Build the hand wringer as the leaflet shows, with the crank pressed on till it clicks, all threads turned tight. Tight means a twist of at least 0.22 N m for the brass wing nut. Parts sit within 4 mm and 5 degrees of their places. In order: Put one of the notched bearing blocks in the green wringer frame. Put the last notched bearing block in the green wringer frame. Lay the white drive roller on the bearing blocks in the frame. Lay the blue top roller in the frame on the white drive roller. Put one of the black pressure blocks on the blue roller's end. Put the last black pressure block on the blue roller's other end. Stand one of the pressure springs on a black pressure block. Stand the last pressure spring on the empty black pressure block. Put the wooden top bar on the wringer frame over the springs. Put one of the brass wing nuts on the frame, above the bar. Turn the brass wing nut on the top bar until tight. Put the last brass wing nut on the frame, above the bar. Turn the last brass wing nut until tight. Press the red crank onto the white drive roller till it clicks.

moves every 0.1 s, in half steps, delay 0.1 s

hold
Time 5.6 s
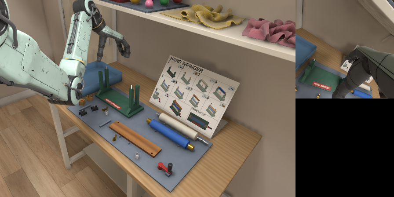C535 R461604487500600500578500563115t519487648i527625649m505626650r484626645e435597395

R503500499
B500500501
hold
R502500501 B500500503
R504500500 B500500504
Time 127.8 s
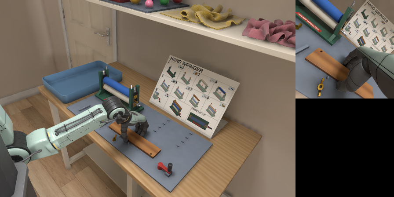C535 R491674426501600500563500577063t519514649i527600650m506592650r484589646e401632358

Rt500507500i500497500m500498500
Rt500513499i500494500m500497500
Rt501516498i500491499m500496499r500499500
Rr500498500
Rt501514498i500491499m500493498
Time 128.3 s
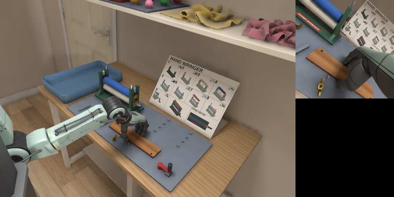C535 R491674425501600500563500577057t520519649i527599650m506592650r484591646e401632358

Rt500514498i500496500m500491498r500497499
hold
hold
R499480504
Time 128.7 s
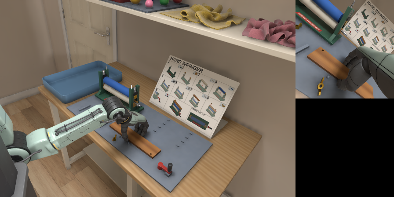C535 R491674425501600499563500577054t520520648i527593649m505591650r484590645e401632358

R495452509
R486430525503502499500
R476422540503504499500
R468418550503504499500
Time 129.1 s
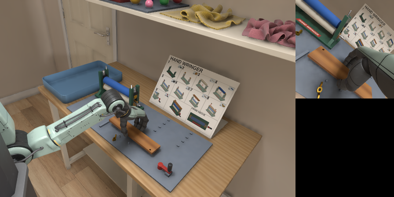C535 R489666428501600500564499577053t520520648i527593650m505592650r484589645e402632359

R466420556503504499500
R465424559502504501500
R465422559504504501500
R467422560504504500500
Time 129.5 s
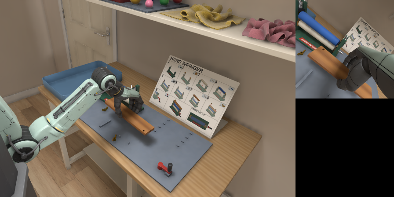C535 R482648440502600502566498575053t520520648i527593650m505592650r484589645e405631365

R467426565t499514498i500497500m500490498
R467434571500502500500
R470440579499502502500
R474450586497500501500
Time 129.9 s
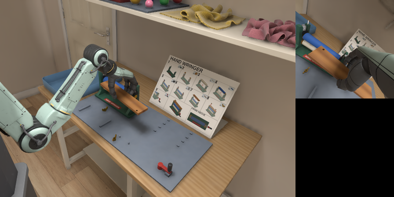C535 R475632454503600503568496573053t520520648i527593650m505591650r484589645e411628376

R476460591497498503500
R476472598
R476482598497498501500
R477494596497498501500t498514498m501490498
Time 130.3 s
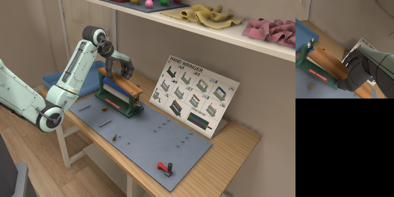C535 R469623474501600501568499573053t520520648i527593650m505591650r484589645e416621393

R480502593499498502500
R490516567
R500524539
R503518514
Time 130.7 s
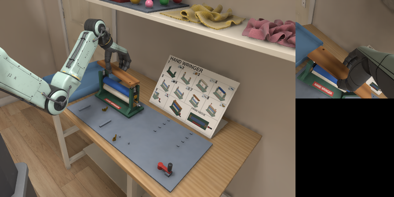C535 R465624493499600498567502574053t520520648i527593650m505592650r484589645e416614405

R504506501
hold
hold
R498498499501496498500
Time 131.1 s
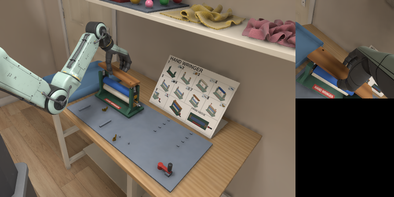C535 R465626495500600499567501574053t520520648i527593650m505592650r484589645e416614405

R496498499500492494500
R496498499500492494500
R496498499500494494500
hold
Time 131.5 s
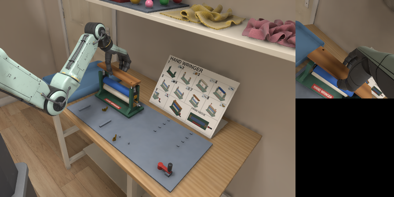C535 R465626495503600499564499577053t520520648i527593650m505592650r484589645e415615404

hold
hold
R501504498499502497500
R500512500497502497500
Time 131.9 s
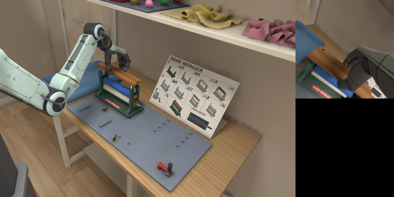C535 R465626495505600499563497577053t520520648i527593650m505592650r484589645e415615404

R497516501
R498518499
R500520500
R500522500
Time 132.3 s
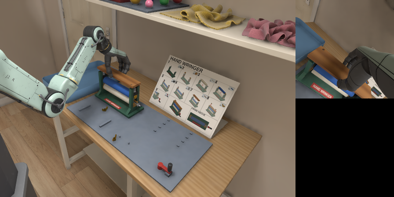C535 R465631495506600498564498577053t519520648i527593650m505592651r484589645e414616403

R500514500
Rm501489497r500500501
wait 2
Rt499507500i500498500m500494499
Rt500501500i499500500m499500500r500500499
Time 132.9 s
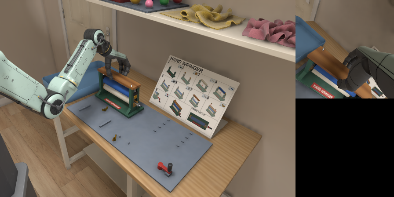C535 R465633495506600498564498577053t519520649i527593650m506592651r484589646e413617402

Rt500499500i500501500m500501500
Ri500501500r500501500
Ri500502500m500501500r500502500
Rt500499500i500502500m500501500r500502500
Rt500495500i500505500m500505500r500505500
Rt500493500i500505500m500507499r500509500
Rt500495500m500505499
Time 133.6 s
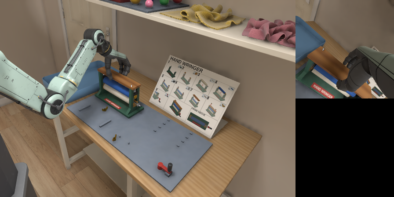C535 R465633495506600498564498577062t519515649i527598650m505596651r484593645e413617402

Rt500498500i500501500
hold
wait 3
R499478497
R497456497
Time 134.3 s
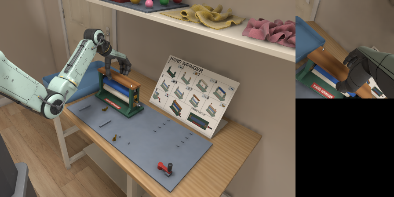C535 R465633495506600498564498577069t519512649i527600650m505600650r483600645e413617402

R497450497
R498458499
R500476500
R500492500
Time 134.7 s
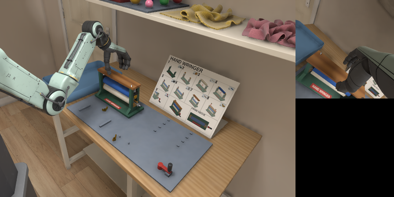C535 R464623495506600498564497577069t519512649i527600650m505600650r483600645e415615405

hold
hold
Ri500501500m500499500
Rt500494501i498507501m500488497r500493499
Rt500485501i496516501m501465477r501469487
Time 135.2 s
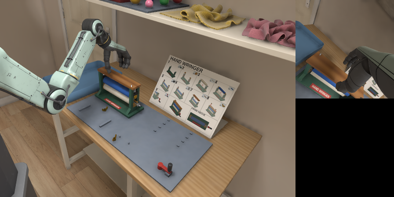C535 R464623495506600498564498577069t519512649i527601650m505599650r483599645e415614405

Rt500479499i494520499m502457455r502451459
Rt500482498i494517497m502468451r503459442
Rt500489498r502481455
hold
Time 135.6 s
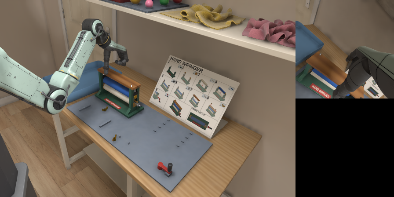C535 R464623495506600498564498577080t519489648i520623649m507553601r486548595e415614405

Ri500501500m500499493r500500493
Rm500501495r500501495
hold
R493502489501492498500t500503501i500491502
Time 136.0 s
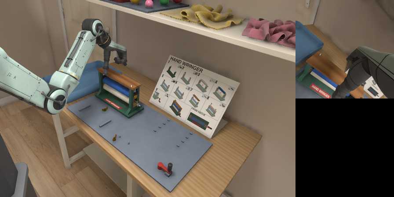C535 R464623495506600498564498577083t519487647i520626648m507552591r486548581e415614405

R483508472500478494500t500507501i500488502
R475514459501468492500t500510501i500489501
R474514456502466490500t500510500i500492500
R475514454502466490500t500510500i500492500
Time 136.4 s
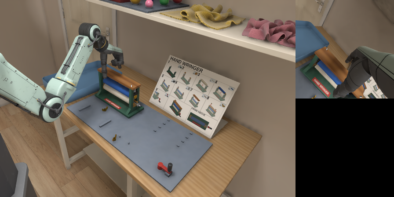C535 R461624488511599500549494587068t519496649i520613650m507553590r486548580e413618399

R474516456501464492500t500510500i500491500
R475516459500464494500t500511500i500490500
R477516464500466494500t500511500i500489500
R480520473500464494500t500511500i500489500
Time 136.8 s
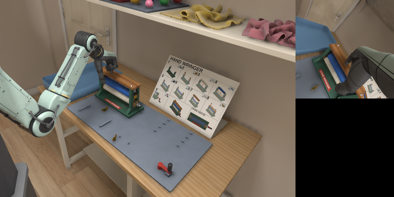C535 R455628479518598506523490597049t519508649i520601650m507553590r486548580e409625387

R488530487500464494500t500510500i500489500
R495542496500464496500t500510500i500489500
R497552497501466496500t500509500i500489500
R498556495502466494500t500510500i500489500
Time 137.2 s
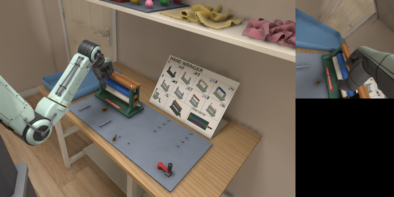C535 R453635477520597511495490599030t519521649i520587650m508553590r486548580e408627380

R498556493504464495500t500510500i500494500
R498556493504464495500t500510500i500493500
R500556494502464494500t501503499i501493499m500500499
R500556494502464494500t502517495i504478493m500500497r500500497
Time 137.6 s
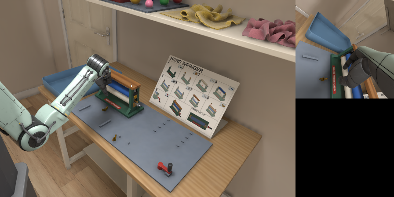C535 R453648476520596519468488594013t519533649i520578651m508553590r486548580e407629375

R498556493504464495500t500501500i500499500m501500500r501500500
R498554493504466495500t499500501m500500501r500500501
R498550493501468496500t499499500i499503501m500500501r500500501
R500534496501476496500t499499501i499504501
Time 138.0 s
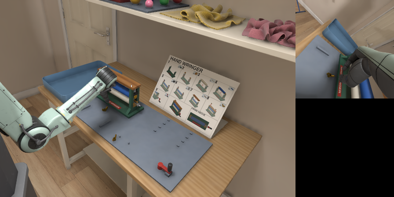C535 R452660475518595527444488582007t520537648i521573650m508553589r487548580e409629374

R501514498t500499501
R500502500t500498501
hold
hold
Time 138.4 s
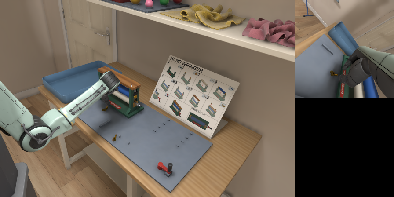C535 R452663474517594529437488577008t519536649i521575650m508553589r487548579e410628374

R501518503499498502500
R502534507499496502500
R504536506
R502528505
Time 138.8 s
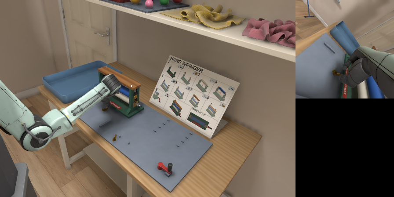C535 R453668475516595528436488576008t519536648i521575650m508553589r487548579e410628375

R501526503
R501524503
R501514503
R500504500
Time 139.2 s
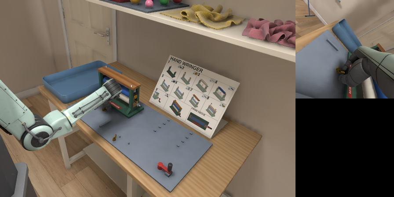C535 R453673476516595528436488576008t519536648i521575650m508553589r487548579e411628375

hold
hold
Rt500501501i500497500
Rt500504500i501494500
Rt500505500i501494500
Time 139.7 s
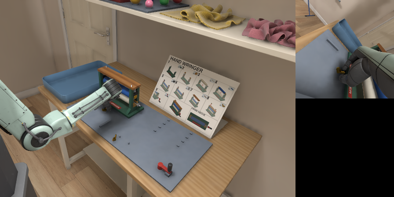C535 R453673476516595528436488576007t519537649i521574651m508553589r487548579e411628375

Rt501506500i501494500
Rt501505500i501494500
Rt501505500i501494500
Rt500506500i500495500
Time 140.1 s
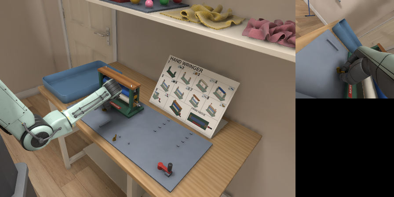C535 R453673476516595528436488576000t519542649i522566651m508553589r487548579e410628375

Rt500506500
Rt500502499i500497499
Rt501506498i501494498m500500499
Rt502510496i502490497m500500496r500500497
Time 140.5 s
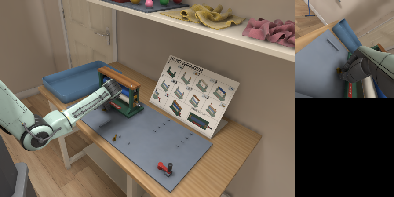C535 R453673476516595528436488576000t519544649i522563650m508553589r487548579e410628375

Rt502514495i502489496r500500496
Rm500500496
Rm500500496r500500497
Rt502510497i501490497m500500496r500500497
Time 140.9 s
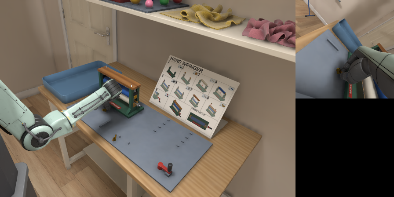C535 R453674476516595528436488576000t519545648i523562650m508553585r487549576e410628375

Rt502506498i501493498m500500496r500500497
Rt502505499i501494498m500500496r500501497
R500494500
R500474500m500500499r500501498
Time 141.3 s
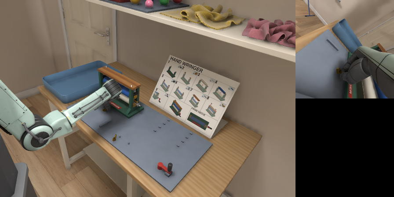C535 R453674476516595528436488576000t519544649i522562650m508553580r487549572e410628375

R499450502500498500500t501509497i500498499r500501499
R500432506498496499500
R498420512498494499500i500498499m500500501
R499410521500490500500t502511497i500496499m500501500
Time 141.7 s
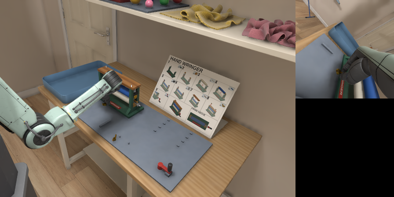C535 R453662477516595528435488575000t519543649i523561650m508553579r487550570e412627377

R499406525500488500500t503512497i501495499m500501499r500501499
R498402527500486500500t502513496i501494498m500501498r500501498
R498400529499486502500t502510497m500500498
R498404533497484501500t502510497i502490497m500500498r500501498
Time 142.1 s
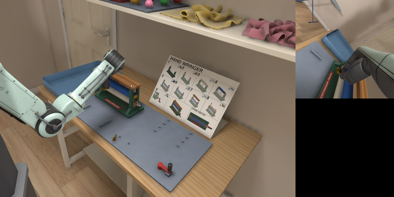C535 R452640482513594530428488568000t519545648i522563651m508554578r487551569e418623386

R496408544498484499500t502510497i502489496
R493418557497484501500t502507498i501492497
R490434571499484502500t502505499i500495498m500500501r500499501
R489466586499486502500t502506498i501494498m500500502r500499502
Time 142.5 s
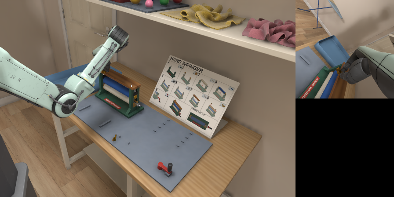C535 R451621493509595530420489559000t519545648i522563650m508554576r487552567e427613400

R490494595502492501500t502507498i501492498
R490514595503494499500t502509497i501491497m501500500r499500500
R492524589503496499500t502510497i501490496m500500499
R498530563t502511497i502489496m500500498r500500499
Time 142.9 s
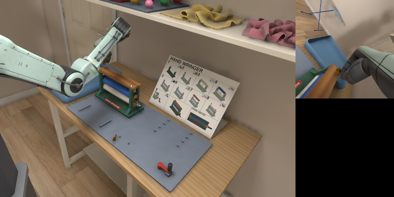C535 R449620511507595530416489554000t519545648i522563651m508554578r486551569e430600415

R503530537t502512496i502488496
R505520515r500501499
hold
R501502498502500501500t503510497i502490496
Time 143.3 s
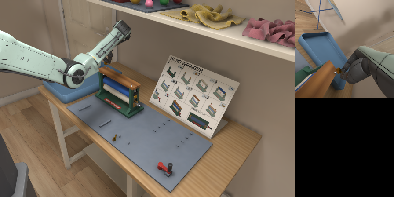C535 R449625521507595531416489553000t519545648i522563650m508554576r486552568e431595420

Rt502506499i501493498
Rt502505499i501495499m500500501r500499501
R500502500502500501500m500500502r500499502
R499504497507498503500t502506498m500499503
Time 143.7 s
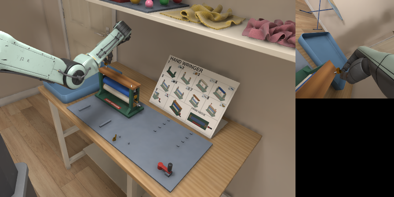C535 R449626521506595531416488553000t519544649i523563650m508554576r486552568e431595420

R499508497511496506500r500499502
R501512498509496505500
R501514498
hold
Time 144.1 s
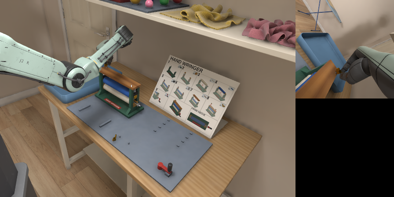C535 R449628521502593537415482550000t519544649i523562650m508553579r486550570e431597418

hold
Rt502508498i501495498
R500502500i500496499
Ri501495498
Rt501507498i500496499
Rt500502500i500499500
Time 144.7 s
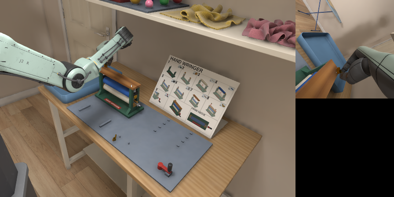C535 R449628521502593537415482550000t519544649i523562650m508553579r486550570e431597418

Rt500499500i500501500
hold
Rt500499499i500501500
Rt501499500
Rt501497500i500505501
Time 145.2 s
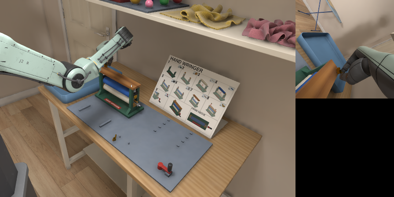C535 R449628521502593537415482550000t519542649i523562650m508553579r486550570e431597417

Rt501493500i499511501m500500503r500499503
Rt500491500i497520500m500499507r500499506
Rt500490500i497519498m500500507r500499506
Rt500490500i498512499m500500506r501499505
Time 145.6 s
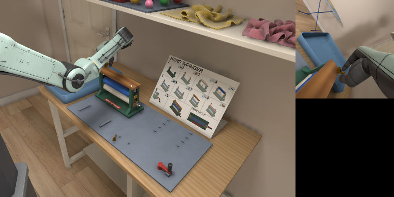C535 R449629521502593537415482550010t519534649i521575651m508552584r486549575e431597417

Rt500490500i499507500r501499503
Rt500494500m500500502r500500502
Rt500498500m500500502
Rt500501500r500500501
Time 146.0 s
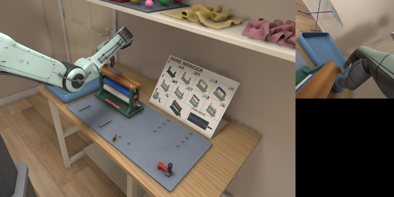C535 R449629521502593537415482550025t519524649i520585650m508552589r486549579e431597417

Rt500502500
Rt500503500
Ri500499500
hold
R501500498
R507500492497504497500
R516502487492508493500
